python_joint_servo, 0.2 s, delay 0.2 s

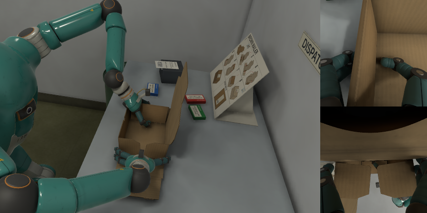R joints 111 71 -94 92 -16 41 0, 561 -69 830, 1 86 -50, -100 0 -1, 126, tips 0 -90 137, 12 88 137, -12 89 138. L joints 141 63 -123 125 -136 58 23, 573 151 809, 67 0 -75, 1 -100 1, 26, tips 0 22 129, 12 -22 131, -12 -21 130. Torso joints 337. Base. Camera 579 -760 1537, 2 81 -58, 99 6 12
right.servo_j([1.935, 1.238, -1.648, 1.607, -0.285, 0.715, 0.003])
right.gripper.move(0.126)
right.move_thumb(0.000, -0.090, 0.137)
right.move_index(0.012, 0.088, 0.137)
right.move_middle(-0.012, 0.089, 0.138)
left.servo_j([2.460, 1.098, -2.150, 2.184, -2.371, 1.014, 0.402])
left.gripper.move(0.026)
left.move_thumb(0.000, 0.022, 0.129)
left.move_index(0.012, -0.022, 0.131)
left.move_middle(-0.012, -0.021, 0.130)
torso.move(0.337)
base.move(0.000, 0.000, 0.000)

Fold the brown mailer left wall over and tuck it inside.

right.servo_j([1.937, 1.237, -1.648, 1.608, -0.286, 0.713, 0.006])
right.move_thumb(0.000, -0.090, 0.136)
right.move_middle(-0.012, 0.087, 0.139)
left.servo_j([2.440, 1.115, -2.147, 2.212, -2.429, 1.028, 0.438])
left.move_index(0.012, -0.021, 0.130)
left.move_middle(-0.012, -0.021, 0.134)
